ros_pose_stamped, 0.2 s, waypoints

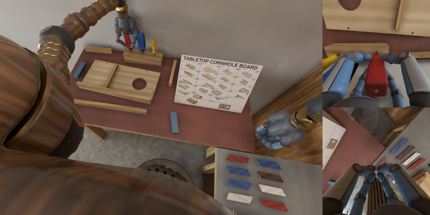R 452 -318 209, 0 0 -100, -99 -17 0, 11, tips 0 -15 179, 16 0 179, 0 16 179, -16 0 179. L 777 562 155, 0 0 -100, -85 52 0, 50, tips 0 34 178, 33 0 179, 0 -36 178, -37 0 178. Base. Camera 95 26 877, 41 18 -90, 41 -91 0
right_pose: {position: {x: 0.4517, y: -0.3176, z: 0.2087}, orientation: {x: 0.765, y: -0.644, z: 0.000, w: 0.003}}
right_gripper: {position: 0.0115}
right_thumb: {thumb_x: 0.0000, thumb_y: -0.0153, thumb_z: 0.1789}
right_index: {index_x: 0.0156, index_y: -0.0002, index_z: 0.1787}
right_middle: {middle_x: 0.0002, middle_y: 0.0157, middle_z: 0.1788}
right_ring: {ring_x: -0.0157, ring_y: -0.0001, ring_z: 0.1790}
left_pose: {position: {x: 0.7772, y: 0.5620, z: 0.1553}, orientation: {x: 0.490, y: -0.872, z: 0.001, w: 0.001}}
left_gripper: {position: 0.0500}
left_thumb: {thumb_x: 0.0000, thumb_y: 0.0340, thumb_z: 0.1784}
left_index: {index_x: 0.0325, index_y: 0.0003, index_z: 0.1786}
left_middle: {middle_x: -0.0003, middle_y: -0.0356, middle_z: 0.1782}
left_ring: {ring_x: -0.0371, ring_y: -0.0004, ring_z: 0.1782}
base: {forward: 0.0000, left: 0.0000, turn_left: 0.000}

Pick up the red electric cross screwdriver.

right_pose: {position: {x: 0.4517, y: -0.3175, z: 0.2087}, orientation: {x: 0.765, y: -0.644, z: 0.000, w: 0.002}}
right_thumb: {thumb_x: 0.0000, thumb_y: -0.0154, thumb_z: 0.1789}
right_index: {index_x: 0.0153, index_y: -0.0003, index_z: 0.1788}
right_middle: {middle_x: 0.0003, middle_y: 0.0155, middle_z: 0.1788}
right_ring: {ring_x: -0.0152, ring_y: 0.0000, ring_z: 0.1789}
left_pose: {position: {x: 0.7776, y: 0.5625, z: 0.1563}, orientation: {x: 0.490, y: -0.872, z: 0.001, w: 0.000}}
left_gripper: {position: 0.0335}
left_thumb: {thumb_x: 0.0000, thumb_y: 0.0060, thumb_z: 0.1634}
left_index: {index_x: -0.0045, index_y: 0.0003, index_z: 0.1556}
left_middle: {middle_x: -0.0003, middle_y: 0.0024, middle_z: 0.1562}
left_ring: {ring_x: 0.0016, ring_y: 0.0004, ring_z: 0.1559}
